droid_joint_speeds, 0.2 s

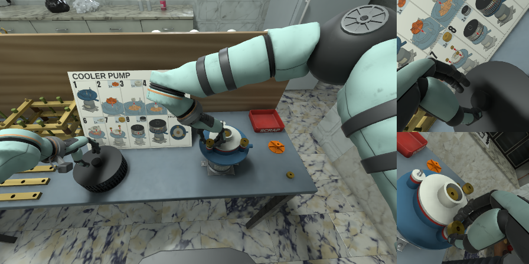R joints 118 26 -101 91 -114 129 -47, 430 -48 182, 0 0 -100, -16 -99 0, 16, tips 13 25 104, 20 55 105, 5 53 105. L joints 13 72 -8 126 76 -78 56, 440 331 103, 0 0 -100, -99 17 0, 36, tips 13 -15 104, 20 -63 105, 5 -63 105. Torso joints 231. Base. Head -2 41. Camera 149 -1 552, 65 -3 -76, -4 -100 1

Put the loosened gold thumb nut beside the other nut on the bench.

[0.28, 0.19, -0.14, 0.91, -0.49, -0.79, -0.79, 0.99, -0.003, -0.012, 0.006, 0.003, 0.004, 0.005, 0.000, 0.000, 0.005, 0.00, 0.00, 0.00, -0.01, 0.00, 0.00, -0.01, 0.55, 0.000, 0.000, 0.000, 0.000, 0.000, 0.000, 0.000, 0.000, 0.000, 0.000, 0.000, 0.000, 0.00, 0.00, 0.00]
